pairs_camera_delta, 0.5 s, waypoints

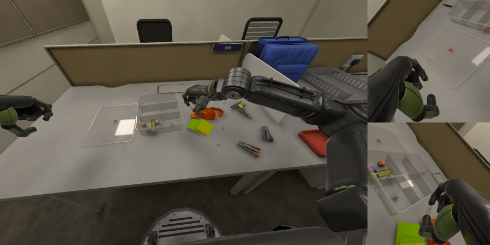R 31 -58 514, -14 55 82, -65 -68 34, 12, tips 17 28 107, 18 65 108, 6 44 64, -10 42 58, -22 42 52. L -436 12 377, 0 70 72, -8 71 -70, 17, tips 17 -24 107, 17 -69 107, 7 -43 74, -10 -40 66, -22 -39 60. Base. Head -6 46. Camera 439, 0 -70 -72

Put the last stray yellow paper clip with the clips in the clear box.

R: position x=-91 y=+15 z=+30 rotation rx=+1.6 ry=-13.0 rz=-10.4 grip=-12 thumb thumb_x=+1 thumb_y=+3 thumb_z=-2 index index_x=+1 index_y=-4 index_z=-2 middle middle_x=+0 middle_y=+0 middle_z=+0 ring ring_x=+0 ring_y=+0 ring_z=+0 little little_x=+1 little_y=+0 little_z=+0 | L: position x=+0 y=+0 z=+0 grip=+1 thumb thumb_x=+0 thumb_y=+0 thumb_z=+0 index index_x=+0 index_y=+0 index_z=+0 middle middle_x=+0 middle_y=+0 middle_z=-1 ring ring_x=+0 ring_y=+1 ring_z=+0 little little_x=+0 little_y=+0 little_z=+0 | base forward=+0 left=+0 turn_left=+0.0 | head pan=+0.1 tilt=+0.0
